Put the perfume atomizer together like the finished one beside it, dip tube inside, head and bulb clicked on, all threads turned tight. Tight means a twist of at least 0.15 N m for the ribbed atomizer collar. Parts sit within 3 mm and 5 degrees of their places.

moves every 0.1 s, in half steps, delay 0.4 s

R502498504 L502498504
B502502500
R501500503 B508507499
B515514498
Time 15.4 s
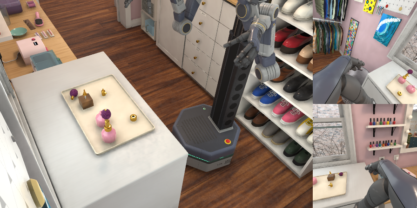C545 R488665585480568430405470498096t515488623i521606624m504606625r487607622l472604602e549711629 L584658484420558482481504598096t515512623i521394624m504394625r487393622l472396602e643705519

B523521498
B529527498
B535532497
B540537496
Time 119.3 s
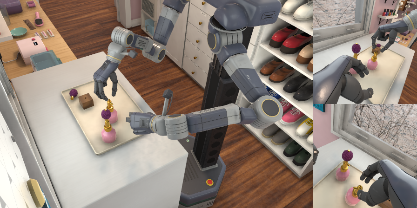C545 R465695460510597479424495436024t515527624i524566625m506566626r490540563l479539556e509697541 L499698432501571571600500499035t515478624i523428626m506428625r490460566l479461559e600666413

R502502501r500500501
Rl500501501
Rl500500501
hold
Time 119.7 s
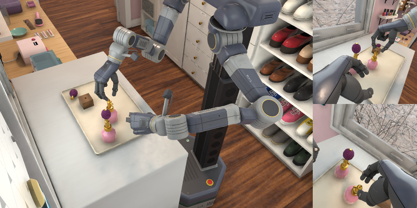C545 R465696460509598483424496436024t515527624i524566625m506566626r490540565l479539558e509696540 L499698433501571571600500499035t515478624i523428626m506428625r490460566l479461559e600666413

Rt500504500i500497500m501495499
R501492506502500501500i500496500
R501486506505500503500t500504500m500495500
R503484502508502506500t500504500i500496500m500495500
R504486501511502505500t500504500i500496500m500496500
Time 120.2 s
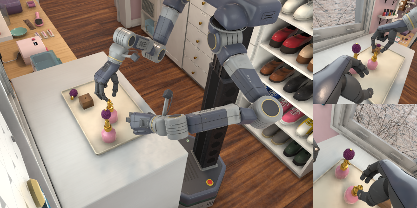C545 R465697459509598483424496436024t515527624i524566625m506566626r490540566l478539560e509696540 L499698432501571571600500499035t515478624i523428626m506428625r490460566l479461559e600666413

R502494501511500505500t500504500i500496500m500495500
R502504501510500507500t500504500i500496500m500495500
R502508501510500507500t500504500i500496500m500495500
R502510501511500505500t500504500i500496500m500495500
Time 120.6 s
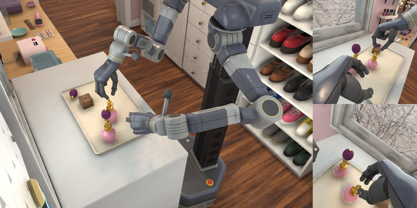C545 R465694460506599488423497436013t515533624i524561625m506560625r490540566l478539560e507694537 L499698433501571571600500499035t515478624i523428626m506428625r490460566l479461559e600666413

R501510503509500504500t500504500i500496500m500496500
R503510502505500503500t500504500i500495500
R503512502t499504500
R502516504t500504499i499498499m500497499
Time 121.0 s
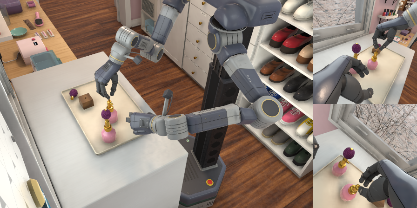C545 R465695460502600496423499436003t515537624i524556625m507554625r490540566l478539560e507692536 L499698432501571571600500499035t515478624i523428626m506428625r490460566l479461559e600666413

R501516503t501512496i498495498m499494497r500500497l501501498
R501512503t501512495m499494497
R502514504t500505498i500498499m500497499r500500497l501500497
R501514503t500504498m500498499r500500497l500500498
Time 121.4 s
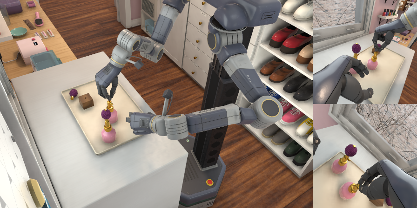C545 R465698460500600500423500436000t515541625i524552625m507551626r490540566l478539560e507693536 L499698432501571571600500499035t515478624i523428626m506428625r490460566l479461559e600666413

R501516503t501505498i500498499m500498499r500500497l500500498
R501522503t501508497m500499499l500500498
R501526503t500509497i499499500m500497499r500501498l500501498
R501530503t500511496i499499500
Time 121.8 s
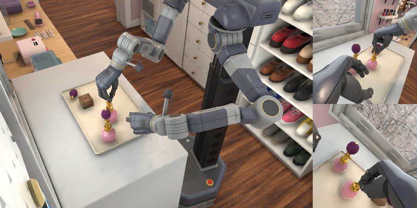C545 R465701460500600499423499436000t515544623i523549624m506547624r490540563l479540557e508694537 L499698433501571571600500499035t515478624i523428626m506428625r490460566l479461559e600666413

Rt501512496i499498500m499496499l500501499
Rt501514495m499496498r500501498l500500499
R501518506t501515494i500498499
R500504507t502516494m500496498l500500498
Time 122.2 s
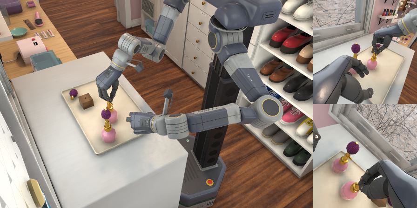C545 R465701459499600498423498436000t516542624i523547623m506546623r490541560l479540555e508694538 L499698433501571571600500499035t515478624i523428626m506428625r490460566l479461559e600666413

R501488506t502517493i499497498m500495497r500501499
R502472504t501517493r499501499l500501499
R503472502t501514494i498495498m499496497r499501498l500501499
Rm499497497
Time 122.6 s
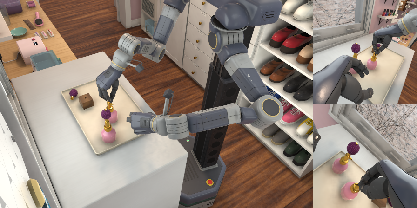C545 R465701459499600499423498436000t515542624i523547623m505545624r490542558l478541553e508694537 L499698433501571571600500499035t515478624i523428626m506428625r490460566l479461559e600667413

Rt501515493i498493497
Rt502516493i498491497m500496497
R499498504t502515493
R499494502
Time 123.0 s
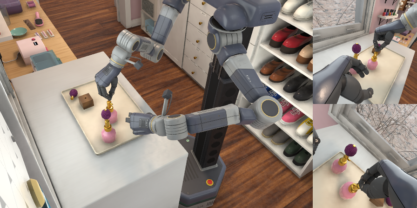C545 R465697459500600500423500436000t516545623i523551625m505545623r490543557l478542552e507692536 L499698432501571571600500499035t515478624i523428626m506428625r490460566l479461559e600666413

R499490502t501511495i497493497m500497498r500501499l500501499
R501496503t500502499i499498499m500501501r500501498l500501498
R502506504t499498500i499500500m500503502r500500499l501500499
R502514504i501500500r500499502l501499502
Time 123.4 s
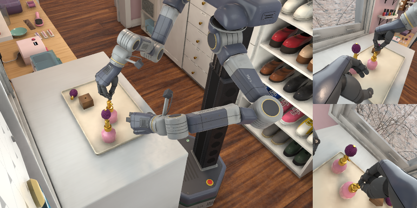C545 R465697460500600500423500436000t515546623i524551625m505546623r489543556l478542551e507692535 L499698432501571571600500499035t515478624i523428626m506428625r490460566l479461559e600666413

R501516503r500498504l501498503
R501516503i500499500r500499504l501498503
R501514503m500502501l501499502
R501514503m500500501r500500502l501500502
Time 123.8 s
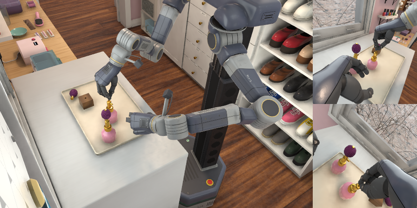C545 R465697459500600500423500436000t515544623i524552625m505547624r490543555l478542550e507693536 L499698432501571571600500499035t515478624i523428626m506428625r490460566l479461559e600666413

R501514503t499503499i499498499m500498500
R501518503t500506498i499498499m500497499
R501522503t500508497i499498499m500497498r500500499
R501530506t501509497i499498499m500497498l500500499
